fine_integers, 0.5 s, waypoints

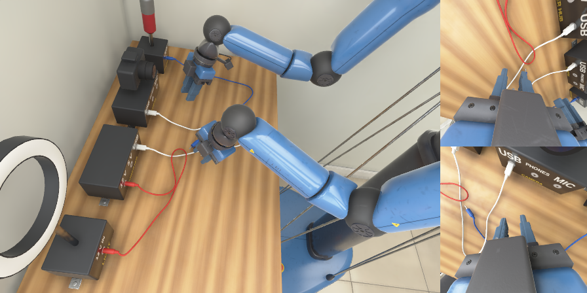R 576 -213 87, 30 21 -93, 58 -82 1, 28. L 500 2 77, 32 -16 -93, 67 -66 34, 28. Base. Camera 482 405 731, -4 -56 -83, -99 -10 11
57615,-21270,8702,-28451,-9021,-5434,2810,50014,175,7670,26088,11278,3311,2761,0,0,0

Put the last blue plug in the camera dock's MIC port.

52763,-8265,5146,-25760,-14022,-4788,2810,50028,188,7663,26085,11277,3307,2761,0,-14,-1
